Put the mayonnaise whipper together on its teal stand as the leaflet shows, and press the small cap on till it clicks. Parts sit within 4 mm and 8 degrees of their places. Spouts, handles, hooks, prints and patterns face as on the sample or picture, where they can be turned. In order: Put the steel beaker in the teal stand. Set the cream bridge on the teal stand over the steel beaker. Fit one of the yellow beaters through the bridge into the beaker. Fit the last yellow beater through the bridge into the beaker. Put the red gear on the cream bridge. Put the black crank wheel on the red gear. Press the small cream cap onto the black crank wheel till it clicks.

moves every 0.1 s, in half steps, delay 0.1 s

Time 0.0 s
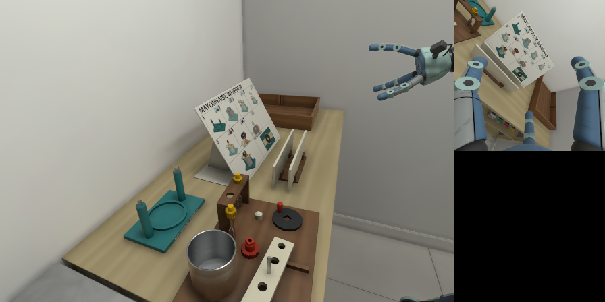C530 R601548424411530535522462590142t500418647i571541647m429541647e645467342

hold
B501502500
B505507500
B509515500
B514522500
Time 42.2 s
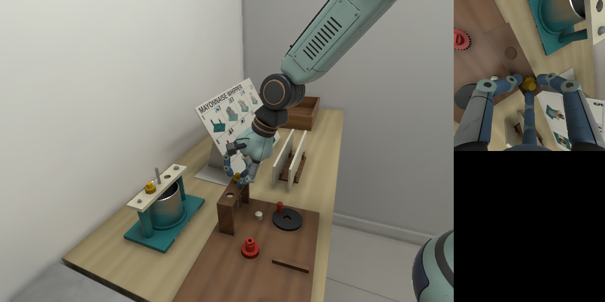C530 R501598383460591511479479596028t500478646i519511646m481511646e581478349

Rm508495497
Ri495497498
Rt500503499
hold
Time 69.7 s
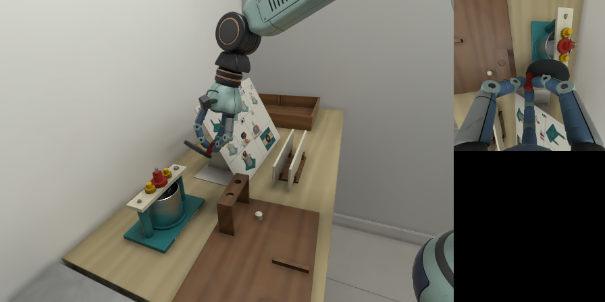C530 R485573382471595491436488576011t500485645i512506644m489506644e576481351

R465488503536430504500
R465490503537432502500
R463488502537432502500
R463488502536432499500
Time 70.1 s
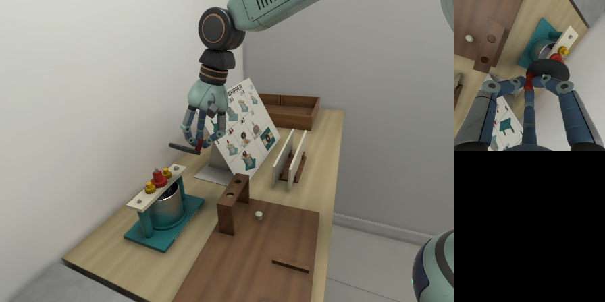C530 R477570383471596501408471528011t500485645i512506644m489506644e572483350

R464490501537432498500
R462492501538432499500
R459490502539434497500
R452492503540436495500
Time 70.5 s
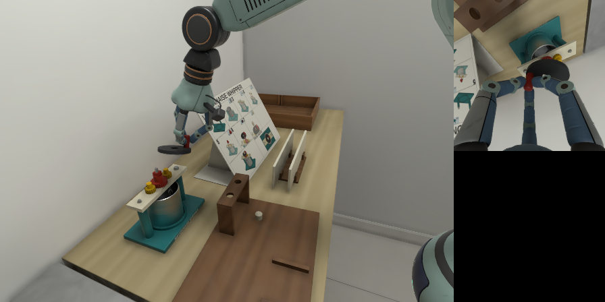C530 R468568383468594513408473471011t500485645i512506644m489506644e569485348

R441496503538442494500
R433504506534450494500
R445520504521468497500
R462534504509486500500t501514493m511491493
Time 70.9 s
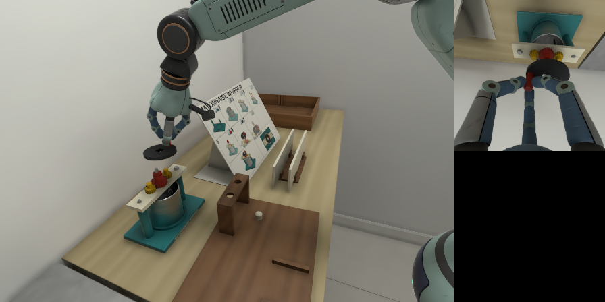C530 R455568384465591524428490432011t500485645i512506644m489506644e561490347

R481534502
R496528500
R501520498
R500512500
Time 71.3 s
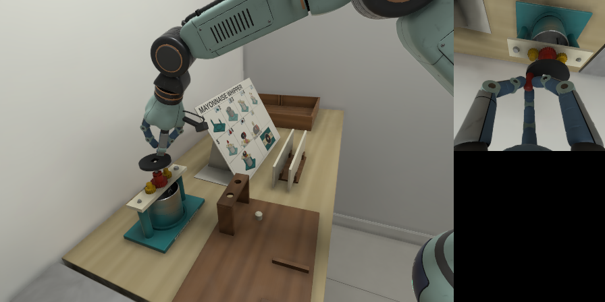C530 R452575385464590524430491429011t500485645i512506644m489506644e556495348

hold
R502500501500498500500
hold
R500500500500500500500
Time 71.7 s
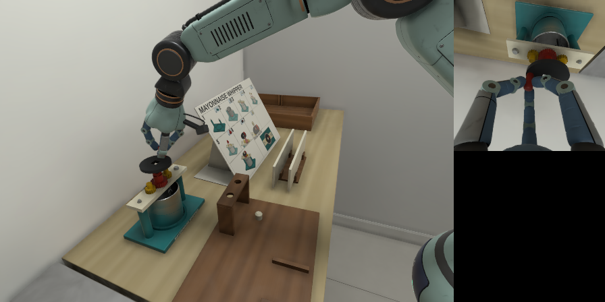C530 R452576385464590524431491429011t500485645i512506644m489506644e556495348

hold
hold
hold
R501502498
hold
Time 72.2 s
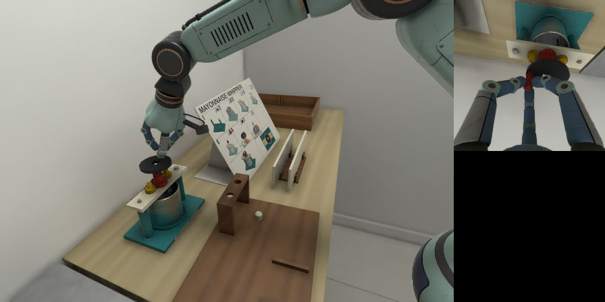C530 R452576385464590524430491429011t500485645i512506644m489506644e556495348

R500500500
hold
hold
R500500500501504503500
R499502497504506506500
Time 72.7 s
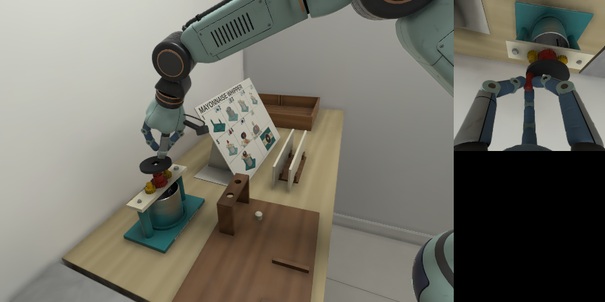C530 R452576385464590524430491429011t500485645i512506644m489506644e556495348

R499504497
R501506498
R500510500
R500512500
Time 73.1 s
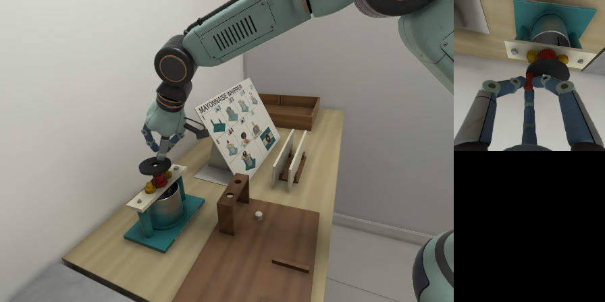C530 R452577384462589527429490430011t500485645i512506644m489506644e556495347

R500512500
R500512500
R500514500t501514492i486489490m510491494
R500516500499500502500
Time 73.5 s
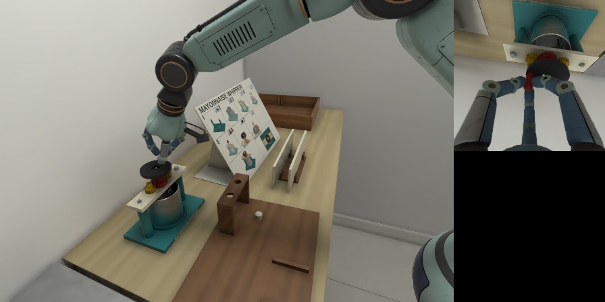C530 R452580384462589527429491430011t500485645i512506644m489506644e556495347

R500512500
R502508501
R500504500
hold
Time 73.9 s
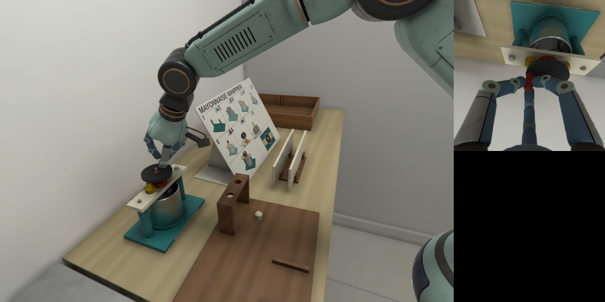C530 R452583384462589526429490431011t500485645i512506644m489506644e555496348

hold
hold
Rt501507497i492494496m505495497
Rt500499500i499500500m501500500
Rt500498500i502501500m498501500
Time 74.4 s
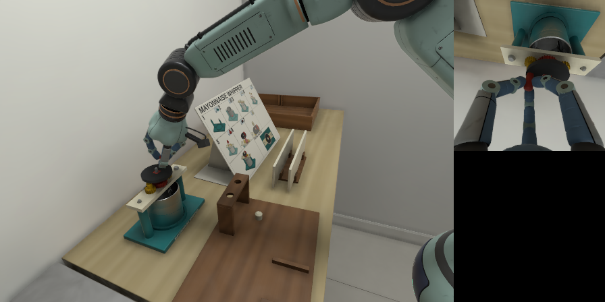C530 R452583384462589526429490430012t500485645i512507645m489506645e555496348

Rt500497500i503502500m497502500
hold
hold
Rt500499500i502501500m497502500
Rt500498501i503502501m496502501
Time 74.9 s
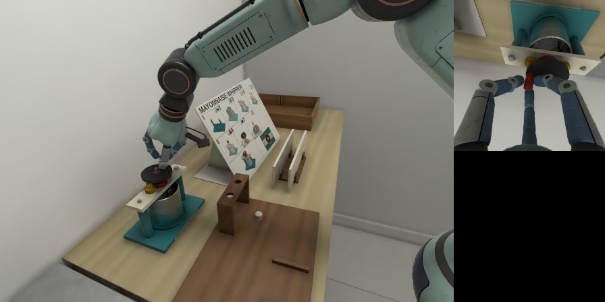C530 R452583384462589526429490430019t500481645i515508645m486508645e555496348

Rt500498501
Rt500498501i503502502
Ri502501501m498501501
Rt500499500
hold
R500494500t500496500i503502500m497502500
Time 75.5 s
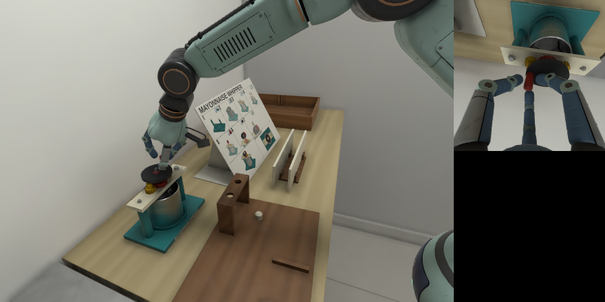C530 R452583384462589526429490430027t500479647i519511647m482511646e555496348

R500482500
R507470499501500498500t500498500i501501500m498501500
R520462496504498497500
R540466490508492493500t500501500
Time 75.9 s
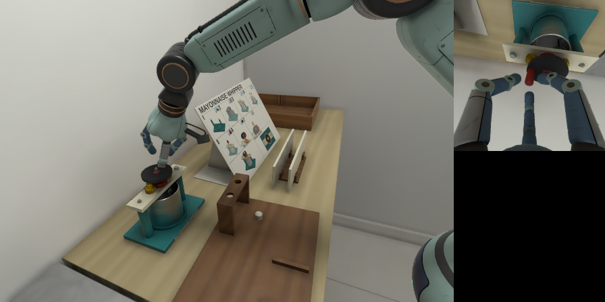C530 R452579384462589526429490430033t500475647i521512647m479512646e556495347

R567480486515482487500
R591498482524468478500
R605512480532456466500
R612520479534448461500
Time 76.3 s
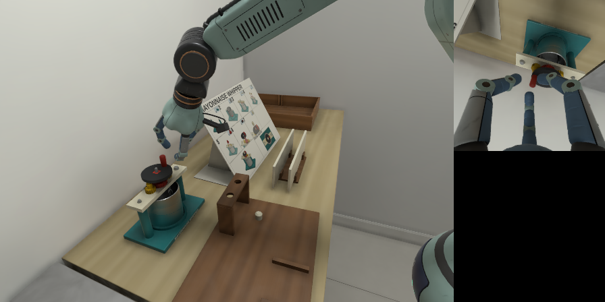C530 R466575382466589532439505421032t500476646i521512646m479512646e566485344

R613526477532442460500
R615534478531436459500
R613542477529434458500
R605554480524438460500
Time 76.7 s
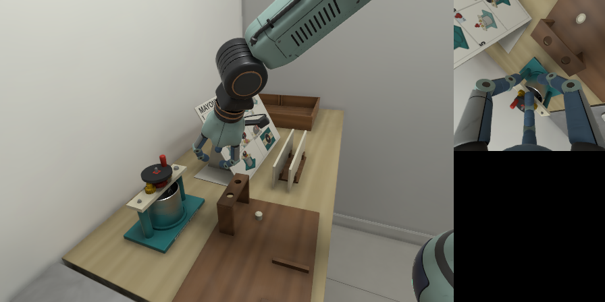C530 R491580377475588541483538409032t500476646i521512646m479512646e579477340

R595568482520440463500
R576578485514452471500
R549590490506472483500
R522588495501488494500
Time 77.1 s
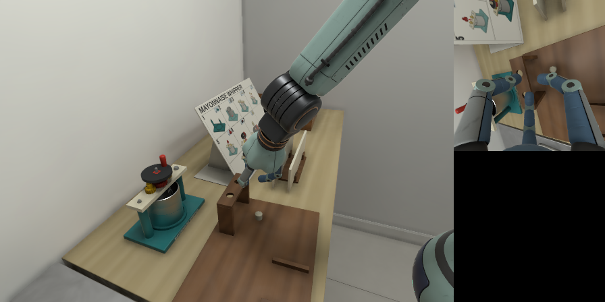C530 R511594373478587545533550420032t500476646i521512646m479512646e583475338

R508580497
R503562499
R500542500
R500524500
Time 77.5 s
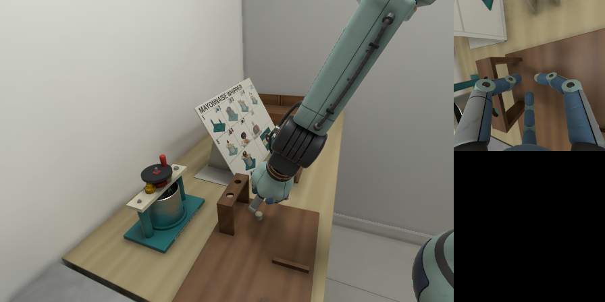C530 R515611373478587544539549422032t500476646i520512646m479512646e572481341

R500516500
R500508500
R500504500
R500502500
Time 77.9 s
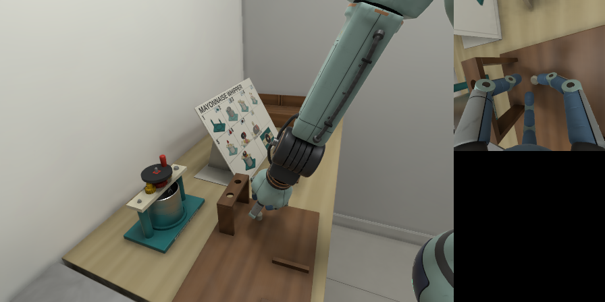C530 R515615373478587544538549422032t500476646i520512646m479512646e569483341

hold
hold
R498518499
R498536499t500504500i496498500m504498500
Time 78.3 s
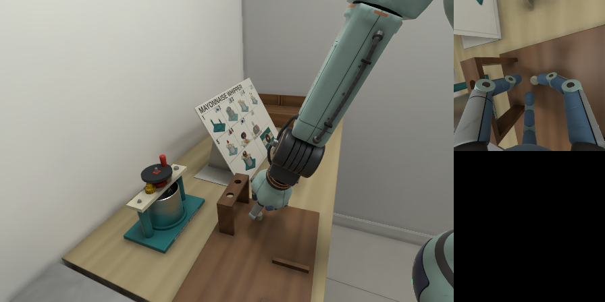C530 R515615373478587544538549422032t500476646i520512646m479512646e569483341

R498540499
R498530499i497498500
R500516500t500503499i496497498m504498499
Rt500499500i500499500m499500500
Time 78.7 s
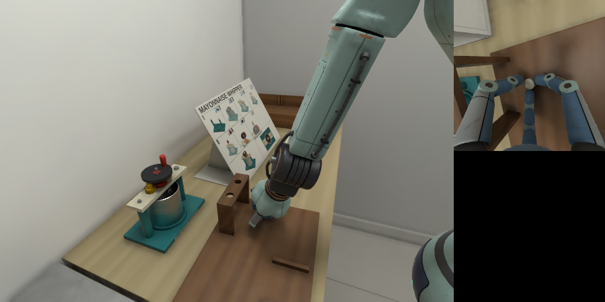C530 R514623372479587544538549422024t500480646i517510646m483510646e563487342

Rt500500501m500500501
Rt500504501i497499501m503498501
hold
Rt500506499i496498500m504498500
Rt500501500i499500500
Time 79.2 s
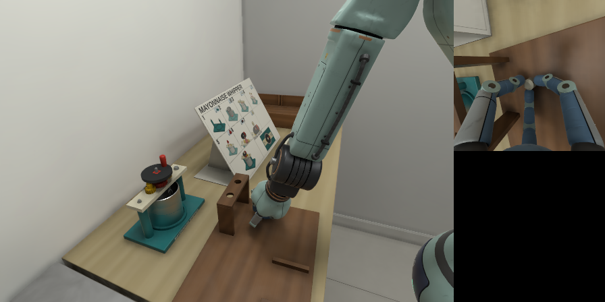C530 R514623372478587544538549422018t500483647i515508647m485508647e563488342

Rt500504498i496497498m505498498
Rt500508496i491495495m509495495
Rt500509495i490494494m510494494
hold
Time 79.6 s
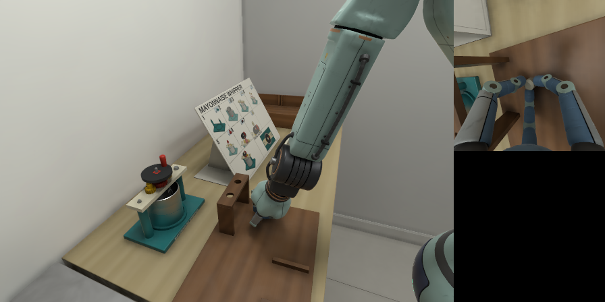C530 R514623372478587544538549422015t500485647i514508646m487508646e563488342

Rt500507497
hold
hold
R500486500
R500470500
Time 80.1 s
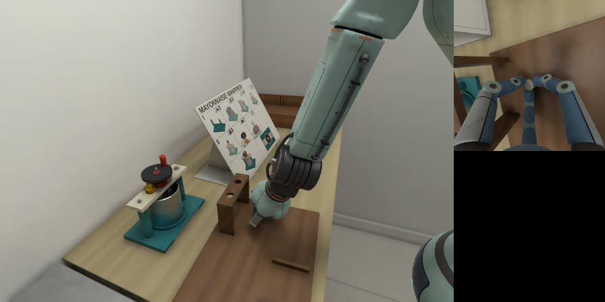C530 R514623372478587544538549422015t500485646i514507646m487507646e563488342

R500450500
R500434500501500498500
R498414499
R494404499
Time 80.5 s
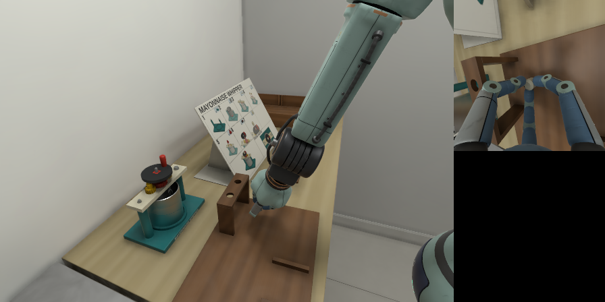C530 R514613373478587544539549422015t500485647i514507646m487507646e571482341

R475400501504500502500
R452408503508500502500
R427422505511500501500
R412434507509498500500
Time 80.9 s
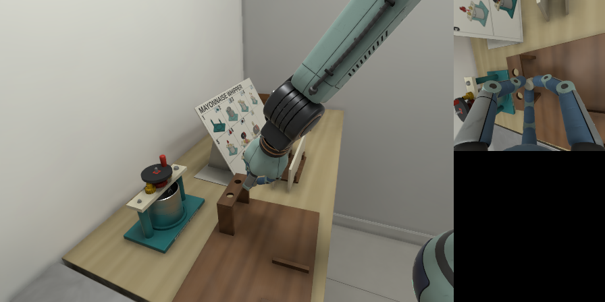C530 R509592373477586546538552423014t500485647i514507646m487507646e583475338

R405446508506496501500
R401454508504496500500
R395458510500494500500
R394462509497492501500
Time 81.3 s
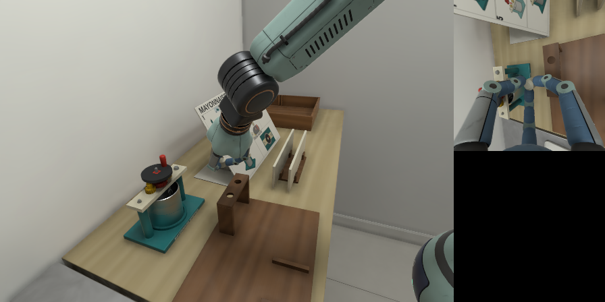C530 R489579374477583550540555427014t500485647i514507646m487507646e576478337

R395466510494488499500
R395470510491486500500
R396478512492488503500
R406490510495490502500
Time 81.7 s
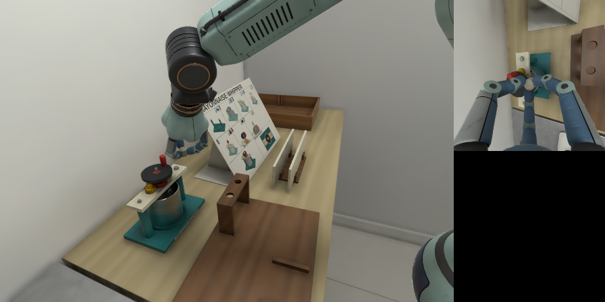C530 R466572376474586544546551427014t500485647i514507646m487507646e563487339

R429510506
R454528504499496502500
R477532502
R495528502
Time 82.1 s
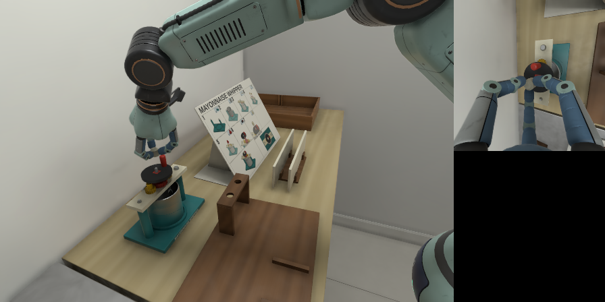C530 R450574377472587540550549428014t500485647i514507646m487507646e551498341

R500522500
R500514500
R500506500
R500502500
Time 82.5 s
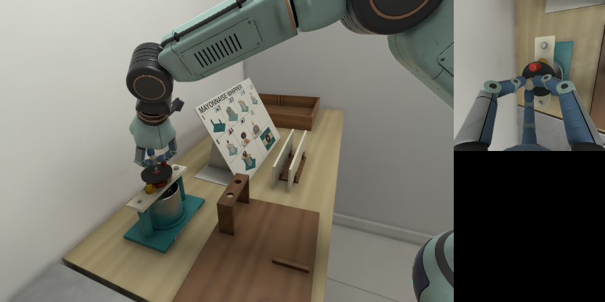C530 R449578377471587540550549429014t500485647i514507646m487507646e550500341

hold
hold
R503506499503500504500
R506512496505500507500
R504512495
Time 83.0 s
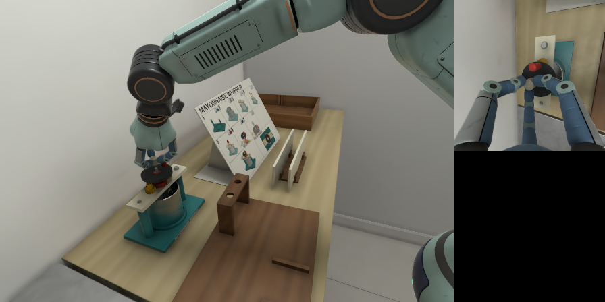C530 R449579377470586541549550429014t500485647i514507646m487507646e550499341

R502510496
R500512500
R500512500
R500508500
